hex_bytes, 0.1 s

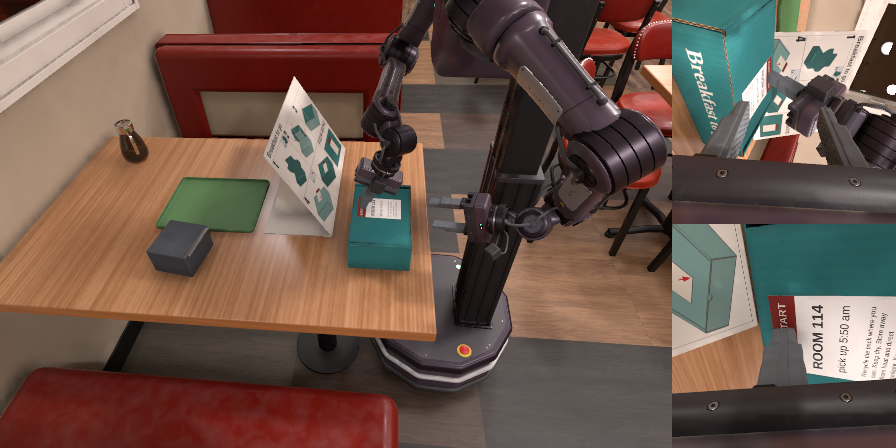R 42 735 839, -38 93 4, 92 38 -10, 0. L 204 672 721, -86 25 44, -26 -96 2, 60. Base. Camera 835, -3 69 72, 100 4 0

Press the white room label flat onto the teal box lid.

7FB85A7B680580980DFFF800800800800800800742800800800
